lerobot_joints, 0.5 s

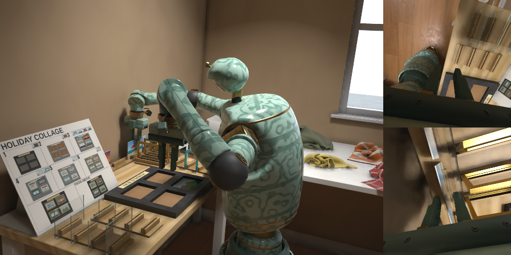R joints 113 48 -96 82 -121 107 -73, 611 -323 89, 3 -1 -100, -95 30 -3, 26. L joints 157 88 -102 133 -129 157 57, 325 371 236, 1 0 -100, 96 -29 0, 26. Torso joints 182. Base. Camera 151 1371 605, 11 -96 -24, -99 -12 6
{"right_j1.pos": 112.6, "right_j2.pos": 48.3, "right_j3.pos": -96.5, "right_j4.pos": 82.0, "right_j5.pos": -120.7, "right_j6.pos": 106.5, "right_j7.pos": -72.9, "right_grip.pos": 24, "left_j1.pos": 156.9, "left_j2.pos": 88.3, "left_j3.pos": -101.6, "left_j4.pos": 133.4, "left_j5.pos": -128.7, "left_j6.pos": 157.4, "left_j7.pos": 57.0, "left_grip.pos": 23, "t1.pos": 182.0, "forward.pos": 0.0, "left.pos": 0.0, "turn_left.pos": 0.0}

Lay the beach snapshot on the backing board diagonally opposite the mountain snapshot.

{"right_j1.pos": 112.6, "right_j2.pos": 48.1, "right_j3.pos": -96.5, "right_j4.pos": 81.8, "right_j5.pos": -120.7, "right_j6.pos": 106.5, "right_j7.pos": -73.0, "right_grip.pos": 0, "left_j1.pos": 156.8, "left_j2.pos": 88.3, "left_j3.pos": -101.7, "left_j4.pos": 133.4, "left_j5.pos": -128.7, "left_j6.pos": 157.3, "left_j7.pos": 57.0, "left_grip.pos": 23, "t1.pos": 182.1, "forward.pos": 0.0, "left.pos": 0.0, "turn_left.pos": 0.0}
